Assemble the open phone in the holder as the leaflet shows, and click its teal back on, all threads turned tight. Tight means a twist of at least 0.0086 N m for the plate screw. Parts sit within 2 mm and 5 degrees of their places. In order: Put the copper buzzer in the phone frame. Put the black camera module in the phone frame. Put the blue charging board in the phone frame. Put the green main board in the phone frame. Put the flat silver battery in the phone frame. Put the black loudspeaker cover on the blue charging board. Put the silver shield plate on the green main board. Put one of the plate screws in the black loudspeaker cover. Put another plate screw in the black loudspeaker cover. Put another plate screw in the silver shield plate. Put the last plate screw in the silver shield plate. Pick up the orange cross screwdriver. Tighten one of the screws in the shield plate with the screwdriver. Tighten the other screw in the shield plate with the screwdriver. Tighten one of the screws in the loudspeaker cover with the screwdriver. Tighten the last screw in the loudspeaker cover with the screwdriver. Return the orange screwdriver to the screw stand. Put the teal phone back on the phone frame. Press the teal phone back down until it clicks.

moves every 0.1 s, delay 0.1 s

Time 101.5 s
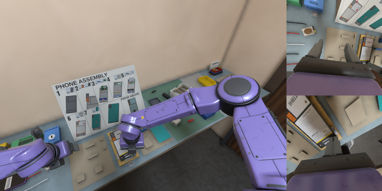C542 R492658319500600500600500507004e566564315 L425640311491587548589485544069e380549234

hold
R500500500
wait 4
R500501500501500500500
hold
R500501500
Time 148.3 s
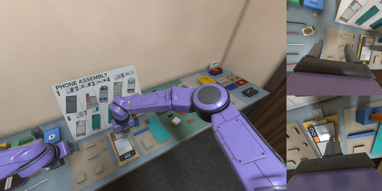C542 R479659342501600500588499547004e551571315 L426640311491587548589485544069e380549234

R500499500
hold
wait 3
R500501500
R500503500
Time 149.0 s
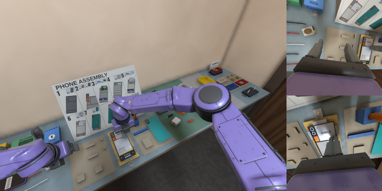C542 R480659342500600500588500547004e552570315 L426640312491587548589485544069e380549234

hold
hold
hold
hold
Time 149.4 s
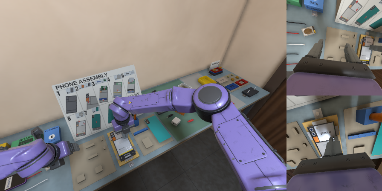C542 R480659342500600500588500547004e552571315 L426640311491587548589485544069e380549234

hold
R500500500500500500510
R500500500500500500506
hold
hold
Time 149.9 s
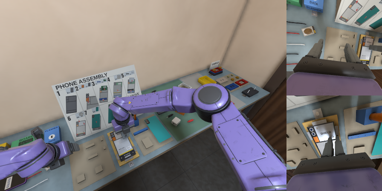C542 R479659342500600500588500547010e552571315 L426640312491587548589485544069e380549234

R500499500
R500498500
R500494500
R501488500
R504480502500498500504
R507470505500493500500
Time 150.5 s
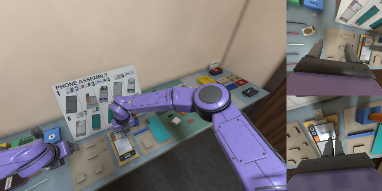C542 R480658342500600500588500547010e552570315 L426640311491587548589485544069e380549234

R511462508500483500500
R514456511500471500500
R516456513500461500507
R516458515499455499500
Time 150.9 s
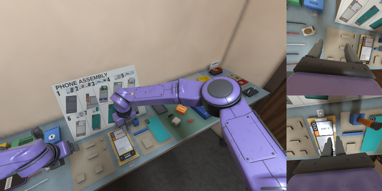C542 R483647345500600501580500560014e556564315 L426640312491587548589485544069e380549234

R516464521500453499504
R516470527500453499500
R515479533500456500504
R513488536499461500500
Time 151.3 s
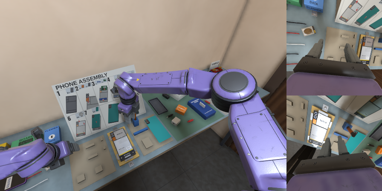C542 R488634351500600500540500592025e560558313 L426640312491587548589485544069e380549234

R511494533499469500500
R508498526500479500500
R505500517501487500500
R502500509
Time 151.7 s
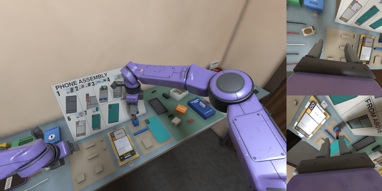C542 R491631362500600499502501600029e558559313 L426640311491587548589485544069e380549234

hold
hold
hold
hold
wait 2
